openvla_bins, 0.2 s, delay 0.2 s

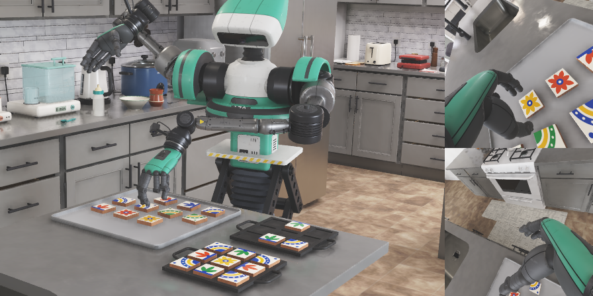R -350 -258 2117, -11 75 -65, -89 21 40, 96, tips 15 -12 123, 21 106 124, 4 106 125, -13 107 122, -28 104 102. L -182 135 1979, -3 98 21, 62 -14 77, 58, tips 15 -10 124, 24 -83 125, 6 -83 125, -10 -41 66, -21 -39 59. Base. Camera 632, 3 -98 -21

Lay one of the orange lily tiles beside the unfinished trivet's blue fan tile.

128 128 128 128 128 128 255 128 128 128 128 128 128 128 128 128 128 128 128 128 128 128 91 125 148 129 132 128 155 128 128 128 128 128 128 128 128 128 128 128 128 128 128 128 128 128 128
